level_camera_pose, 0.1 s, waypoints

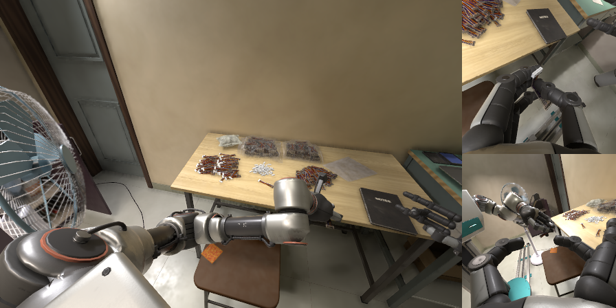R 470 391 290, -92 -7 39, 36 26 89, 45, tips 0 -32 129, 23 102 129, 0 30 131, -23 102 130. L 306 466 370, 71 64 29, 56 -26 -79, 0, tips 0 0 140, 23 -4 146, 0 -12 149, -23 2 144. Base. Camera 1383, 0 55 83, 100 0 0
R617598322408493539536526589045t500500500i500500500m500500500r500500500 L576617343571564529556474421000t500500500i500500500m500500500r500500500 B500500500

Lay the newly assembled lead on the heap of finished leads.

R617598322409493540537527589044i500501500r500502498 L569617353564569533557486419000t500491495i500508496m500517492r500503498
